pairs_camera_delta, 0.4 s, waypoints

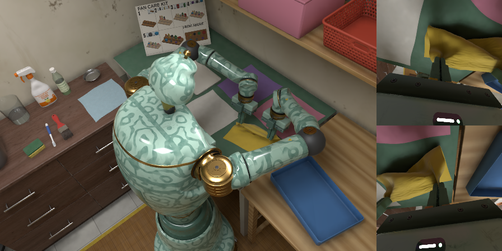R 364 48 1345, -5 74 67, 69 51 -52, 3. L 247 -24 1423, -3 76 65, 73 47 -50, 2. Base. Camera 1237, -14 -60 -79

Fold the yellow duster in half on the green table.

R: position x=-10 y=+25 z=+4 rotation rx=+2.8 ry=+0.6 rz=-6.1 grip=+2 | L: position x=-15 y=+29 z=+3 rotation rx=+3.6 ry=+0.9 rz=-4.3 grip=-1 | base forward=+0 left=+0 turn_left=+0.0
